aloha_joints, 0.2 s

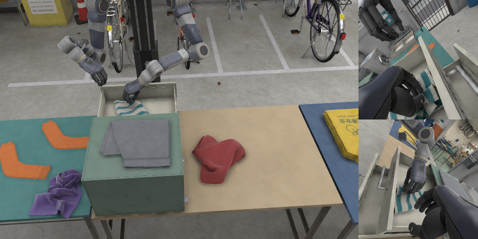R joints 44 19 -19 112 55 -115 -59, 385 -220 1152, 4 8 -100, 42 90 9, 31, tips 15 24 124, 21 70 125, 4 70 126, -13 70 121, -28 71 110. L joints 27 39 -79 86 65 -58 -41, 413 -68 1042, 1 -13 -99, -9 99 -13, 4, tips 15 -41 122, 20 -59 124, 4 -60 124, -12 -57 122, -28 -58 109. Torso joints 813. Base. Camera 1725 131 2181, -70 3 -71, 6 100 -2
[0.479, 0.676, -1.373, 1.499, 1.137, -1.005, -0.714, 0.04, 0.015, -0.041, 0.122, 0.020, -0.059, 0.124, 0.004, -0.060, 0.124, -0.012, -0.057, 0.122, -0.028, -0.058, 0.109, 0.768, 0.333, -0.340, 1.949, 0.968, -2.012, -1.023, 0.32, 0.015, 0.024, 0.124, 0.021, 0.070, 0.125, 0.004, 0.070, 0.126, -0.013, 0.070, 0.121, -0.028, 0.071, 0.110, 0.813, 0.000, 0.000, 0.000]

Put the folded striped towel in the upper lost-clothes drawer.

[0.499, 0.648, -1.394, 1.493, 1.096, -0.986, -0.701, 0.00, 0.016, -0.046, 0.120, 0.020, -0.055, 0.123, 0.004, -0.058, 0.123, -0.012, -0.057, 0.122, -0.028, -0.058, 0.109, 0.769, 0.332, -0.340, 1.949, 0.968, -2.012, -1.023, 0.32, 0.015, 0.023, 0.124, 0.021, 0.070, 0.125, 0.004, 0.071, 0.125, -0.013, 0.071, 0.121, -0.028, 0.071, 0.110, 0.813, 0.000, 0.000, 0.000]
